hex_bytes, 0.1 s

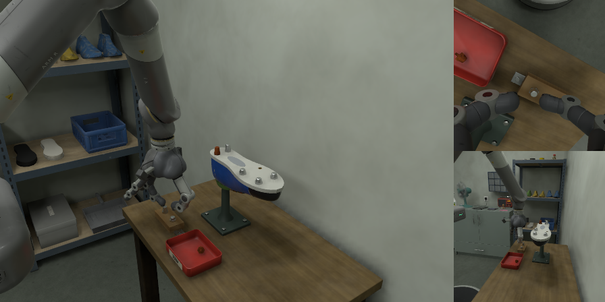R -156 560 868, 2 100 -2, -85 2 52, 24, tips 0 -24 158, 30 123 159, 0 22 160, -30 124 157. Camera 644, 0 41 91, 100 0 0

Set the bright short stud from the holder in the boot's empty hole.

7A880A82A7F180B5D0D86800800800800800800800800800800800800
